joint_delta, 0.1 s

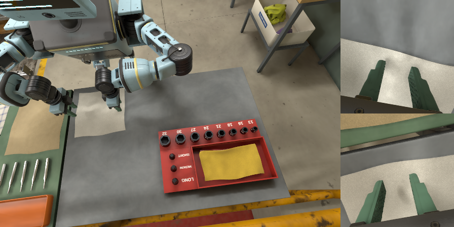R joints 132 36 -90 121 -82 87 -6, 423 -104 49, -1 6 -100, -100 -3 1, 36. L joints 132 37 -92 124 -85 85 -1, 416 112 28, 1 -6 -100, 100 3 1, 35. Torso joints 275. Base. Camera 838 361 775, -42 0 -91, 12 99 -6

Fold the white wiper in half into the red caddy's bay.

R496500497500494497499500 L491500494502488495501500 B500500500
